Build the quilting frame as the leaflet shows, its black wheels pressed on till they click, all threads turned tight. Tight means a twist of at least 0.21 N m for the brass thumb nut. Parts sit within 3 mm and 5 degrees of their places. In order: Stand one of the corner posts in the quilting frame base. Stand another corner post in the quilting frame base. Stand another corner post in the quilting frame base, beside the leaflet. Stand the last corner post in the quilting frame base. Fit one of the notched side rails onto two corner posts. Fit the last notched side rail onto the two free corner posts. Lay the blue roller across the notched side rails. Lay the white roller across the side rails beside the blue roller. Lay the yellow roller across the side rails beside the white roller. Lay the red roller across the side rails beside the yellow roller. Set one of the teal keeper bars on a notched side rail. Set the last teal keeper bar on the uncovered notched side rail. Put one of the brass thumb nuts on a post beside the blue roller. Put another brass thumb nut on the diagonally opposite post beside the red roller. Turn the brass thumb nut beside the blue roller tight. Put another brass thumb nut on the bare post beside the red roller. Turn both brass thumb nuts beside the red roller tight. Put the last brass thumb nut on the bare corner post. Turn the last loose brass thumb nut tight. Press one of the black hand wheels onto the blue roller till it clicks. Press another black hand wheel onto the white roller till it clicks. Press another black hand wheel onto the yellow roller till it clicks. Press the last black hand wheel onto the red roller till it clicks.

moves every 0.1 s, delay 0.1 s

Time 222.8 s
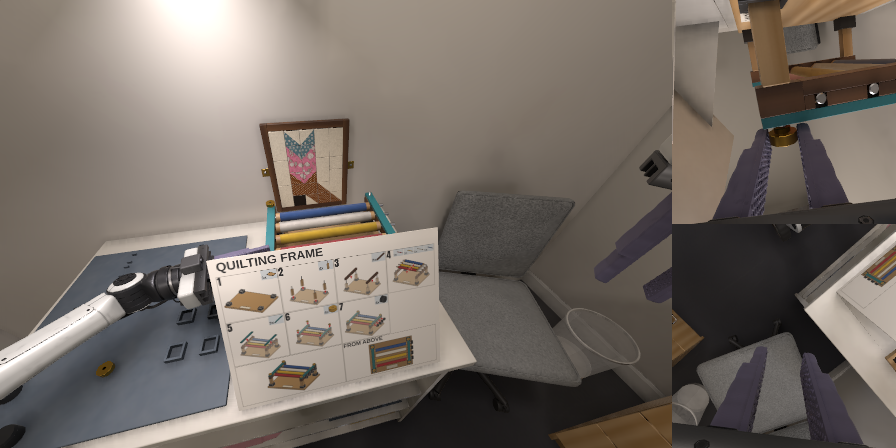C540 R589560291500600500421500562034e634525239 L462597338593500536464500593027e376580244 E500540

hold
R500500501
R496503511 L500491500498499502500e497496498
R490507524 L500479501497499504500e493491495
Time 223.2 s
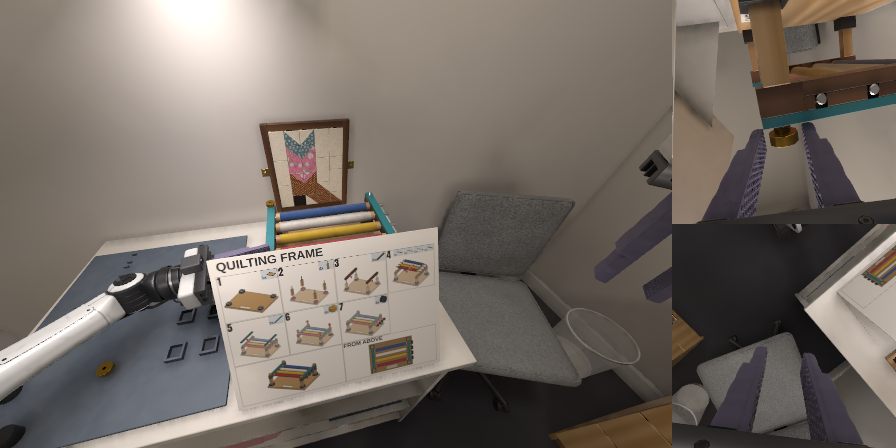C540 R589560292500600500421499562034e633524241 L462597338593500536464500593037e375579243 E500540

R485511535 L499476501494497508500e488481496
R482513542500500500510 L500478501490495511507e484471498
R480513545 L500480502489494513500e484463504
R478514545 L500483501488495513500e486461507
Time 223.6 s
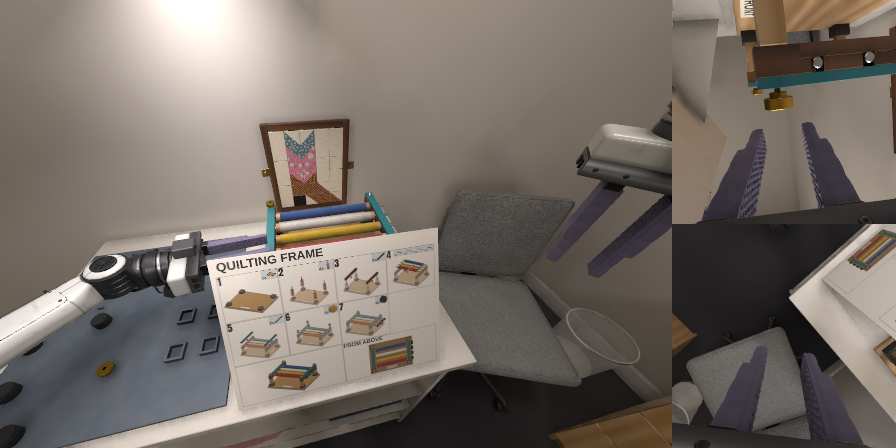C540 R582565307500600499421500562034e627518254 L462588338590517541458505591037e369568243 E500540

R476514544 L499486501488495513500
R475514543 L499488501488494514500
R473515542 L500490501488494514500
R470515540 L499492500488494513500
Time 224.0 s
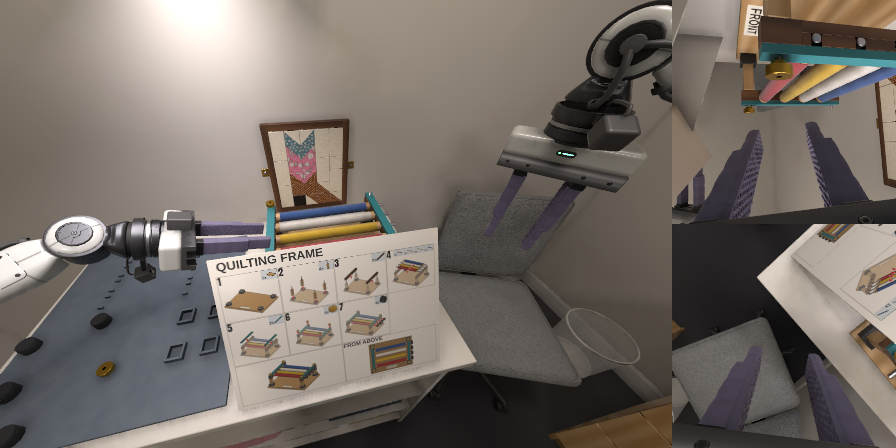C540 R572571326500600499421500562044e616515270 L462581338580542543449510585044e367555248 E500540

R467515538 L499494501488494513500
R465516535e465499531 L499495501488494514500
R463516532 L500497501488494514500
R460516528 L500499500488494513500
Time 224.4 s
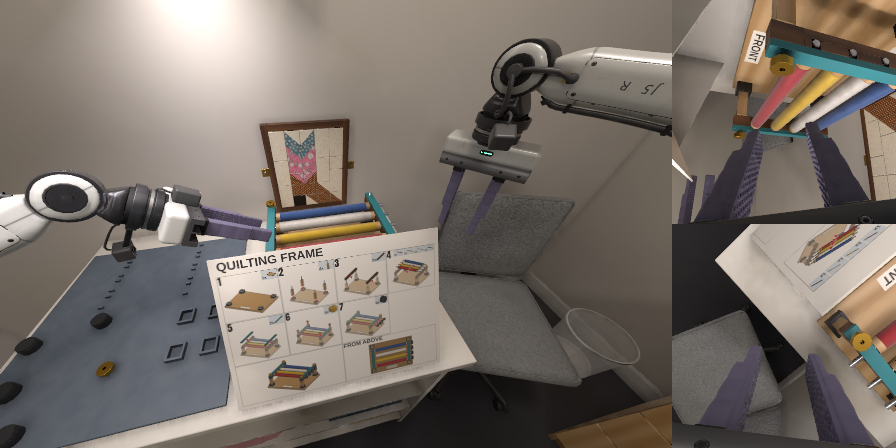C540 R558578342500600499421501562044e601515284 L462579339565564540439513578044e370551258 E500540

R459519524 L500499500488494513500
R461522520 L500500500489494514500
R471523513 L500502500489494514500
R484521507 L500504499488494514500
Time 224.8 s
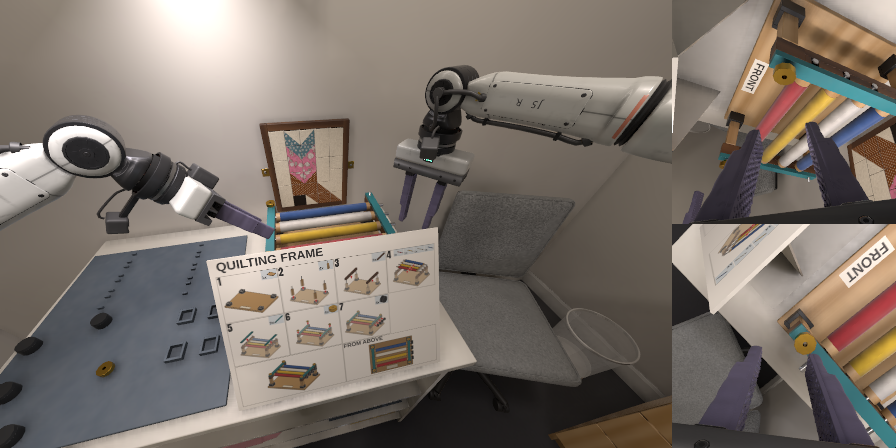C540 R541587352500600499421500562044e587519293 L462579339547582533430513570044e378547271 E500540

R495514503 L501505498488494514500
R499505501 L500507498489494514500
L499510498489495513500
R500499500500500500500 L499513498488495513500
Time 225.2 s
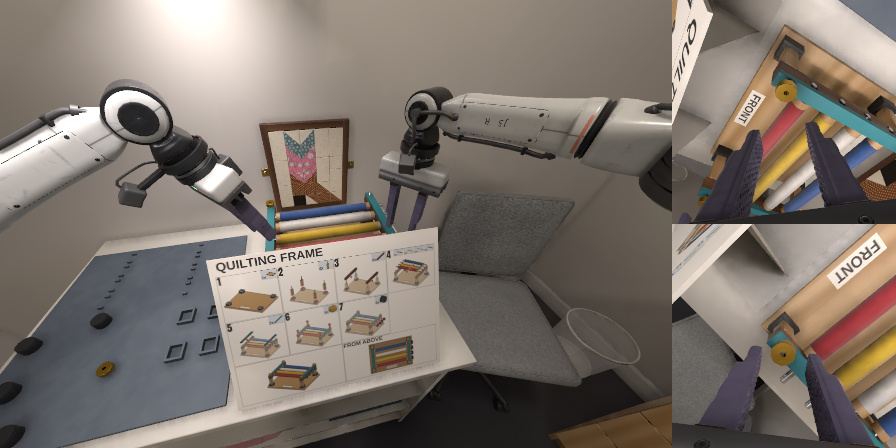C540 R538592353500600500421500562044e585521294 L461581338526594520421508561044e389543283 E500540

R500500500 L498517498488494514500
L498519498489494513500
L498517498491496511500
L498515498494497508500
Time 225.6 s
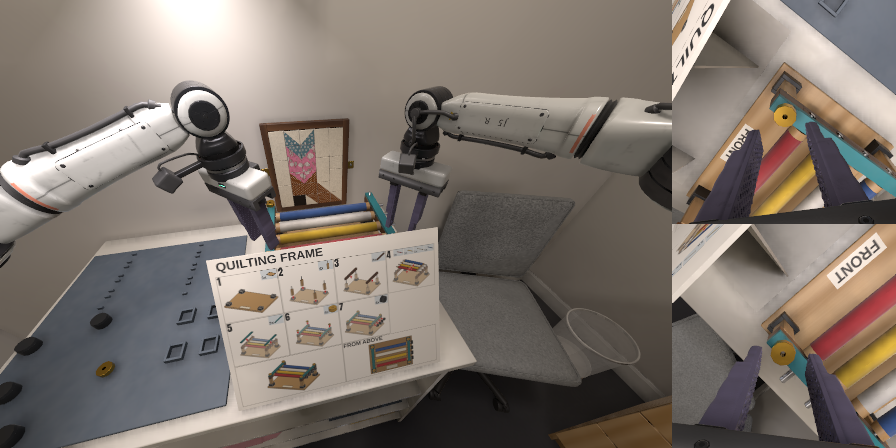C540 R538592353500600500421500562044e585521294 L461588337506600504415503553044e400541291 E500540

L498509499497498505500
L499504499
hold
hold
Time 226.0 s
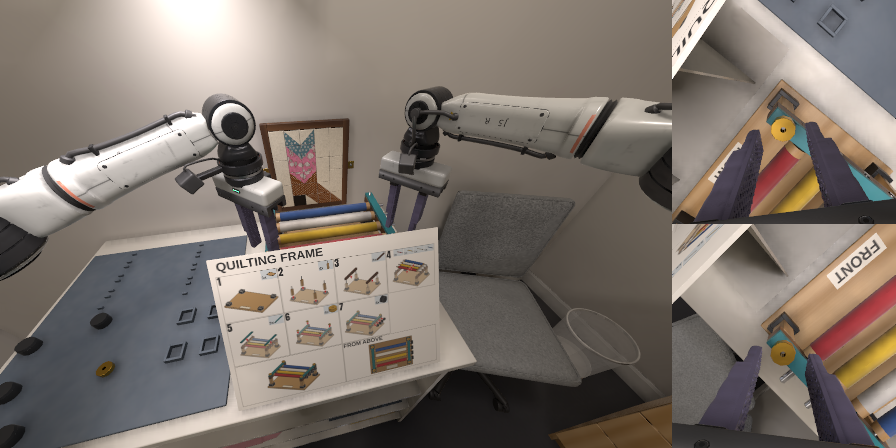C540 R538592353500600500421500562044e585521294 L460592337499600500414499551044e402542292 E500540

R500510500500500500493 L501509500500500499493
R501519500 L501519500
R501521500 L500521501e497505498
R500517501 L500517501500498500500e499505499
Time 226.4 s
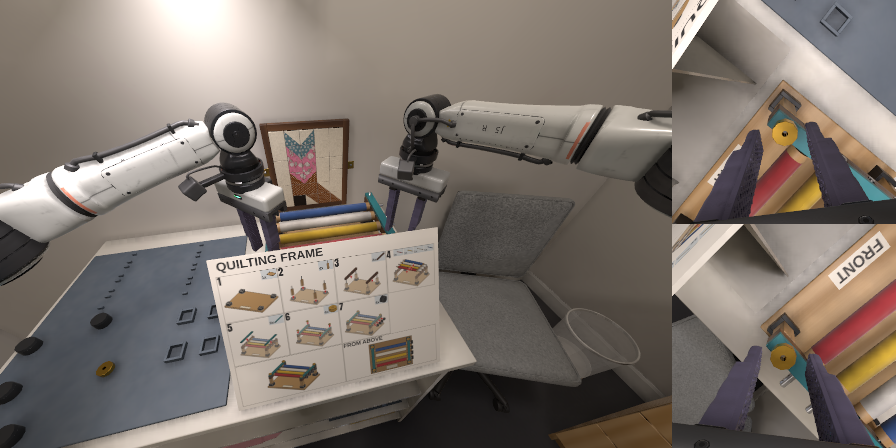C540 R539597353500600500421500562037e586524295 L460597337500600500414500551040e401544292 E500540

R500510500 L501509500500488500500e499503499
L501503500500477500500e499502499
L500499500500472500500
L500500500500474500500
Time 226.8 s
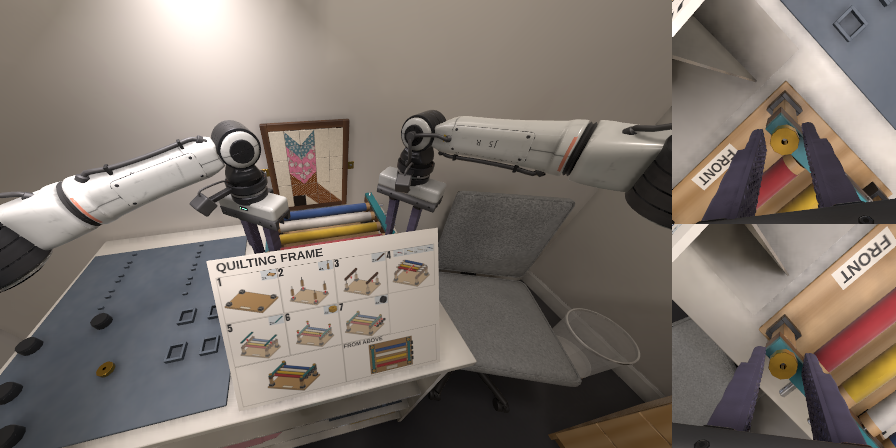C540 R539601353500600500421500562037e586525295 L460601337500600500405500530037e401545292 E500540

L500500500500484500500
L500500500500494500500
hold
R500500500500500500463 L500500500500500500463
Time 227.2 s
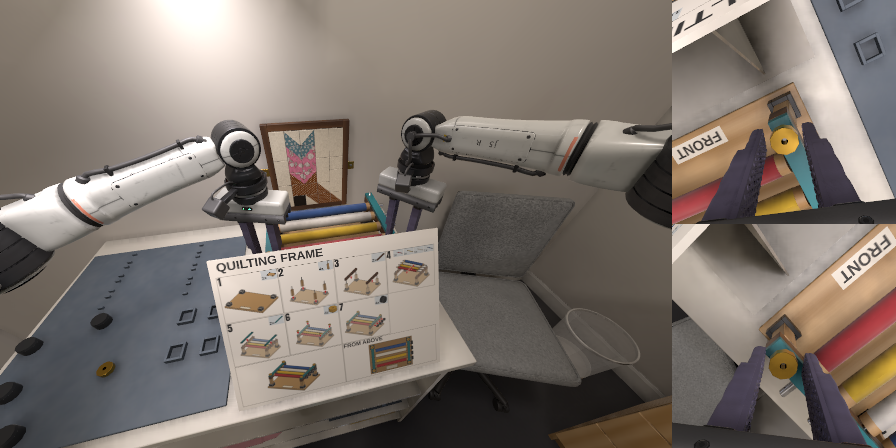C540 R539601353500600500421500562037e586525295 L460601337500600500401500510037e402546292 E500540

hold
hold
hold
hold
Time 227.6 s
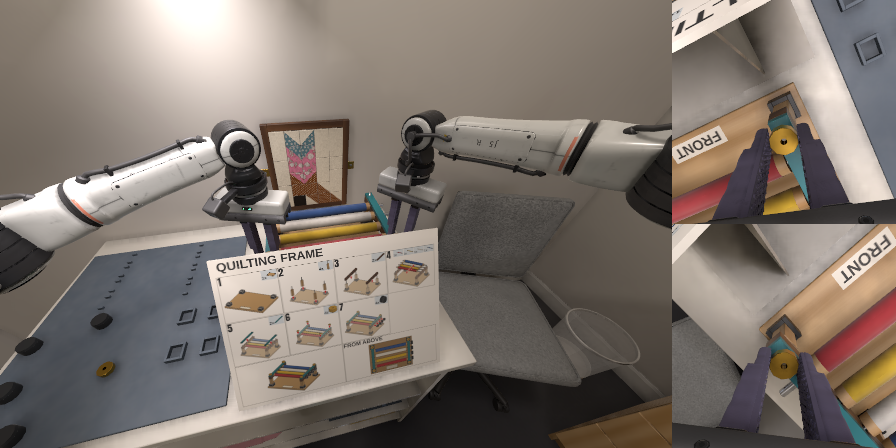C540 R539601353500600500421500562027e586525295 L460601337500600500401500510027e402546292 E500540

hold
R500500500500503500500 L500500500500504500500
R500500500500521500500 L500501500500521500500
R500500500500540500500 L500501500500540500500
R500501500500549500500e498493499 L500501500500548500500
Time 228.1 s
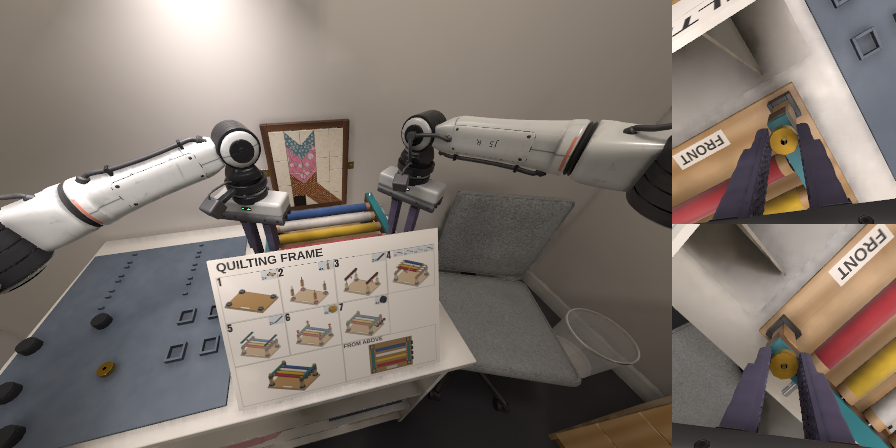C540 R539601353500600500436500577027e586525295 L460601337500600500405500532027e402546292 E500540

R500501500500550500500 L500501500500550500500
R500501500500550500500 L500502500500550500500e498497499
R500501500500550500500 L500502500500550500500
R500501500500550500500 L500502500500551500500
